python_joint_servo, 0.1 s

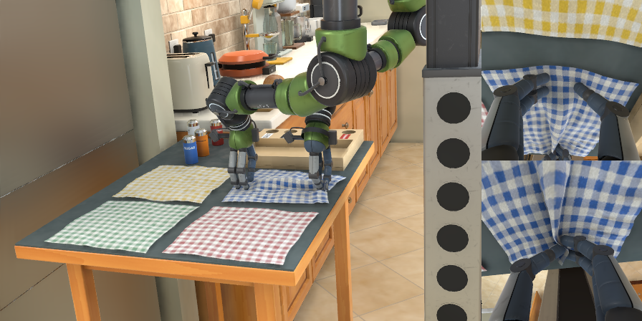R joints -58 -27 106 26 -46 138, 188 13 15, 0 0 -100, -4 -100 0, 0, tips 0 -3 141, 12 7 144, -12 8 143. L joints -26 -6 91 38 -71 105, 378 6 17, 1 0 -100, -4 -100 0, 37, tips 0 27 145, 12 -27 147, -12 -27 147. Torso joints 807. Base. Camera -188 1393 525, 37 -88 -29, -93 -36 -9
right.servo_j([-1.007, -0.470, 1.859, 0.456, -0.810, 2.400])
right.gripper.move(0.000)
right.move_thumb(0.000, -0.003, 0.141)
right.move_index(0.012, 0.007, 0.144)
right.move_middle(-0.012, 0.008, 0.143)
left.servo_j([-0.451, -0.112, 1.585, 0.669, -1.232, 1.826])
left.gripper.move(0.037)
left.move_thumb(0.000, 0.027, 0.145)
left.move_index(0.012, -0.027, 0.147)
left.move_middle(-0.012, -0.027, 0.147)
torso.move(0.807)
base.move(0.000, 0.000, 0.000)

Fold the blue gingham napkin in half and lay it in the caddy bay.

right.servo_j([-1.008, -0.475, 1.873, 0.451, -0.818, 2.408])
right.move_thumb(0.000, 0.019, 0.126)
right.move_index(0.012, -0.014, 0.133)
right.move_middle(-0.012, -0.009, 0.135)
left.servo_j([-0.448, -0.115, 1.604, 0.668, -1.247, 1.833])
left.gripper.move(0.065)
left.move_thumb(0.000, 0.040, 0.145)
left.move_index(0.012, -0.040, 0.147)
left.move_middle(-0.012, -0.046, 0.146)
